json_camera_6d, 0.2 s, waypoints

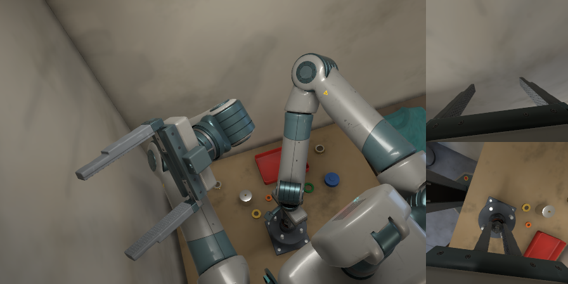R 266 276 1233, 16 52 84, -49 -69 52, 28. L -139 99 482, -66 51 -55, 37 86 35, 128. Camera 1379, -16 -52 -84
{"right": {"position": [0.266, 0.276, 1.233], "rotation": [-0.854, 0.499, -0.144, -0.494, -0.693, 0.525], "gripper": 0.028}, "left": {"position": [-0.139, 0.099, 0.482], "rotation": [-0.654, -0.024, 0.756, 0.375, 0.858, 0.351], "gripper": 0.128}}

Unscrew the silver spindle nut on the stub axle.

{"right": {"position": [0.267, 0.276, 1.234], "rotation": [-0.856, 0.497, -0.143, -0.491, -0.695, 0.526], "gripper": 0.038}, "left": {"position": [-0.138, 0.099, 0.482], "rotation": [-0.654, -0.024, 0.756, 0.375, 0.858, 0.351], "gripper": 0.128}}
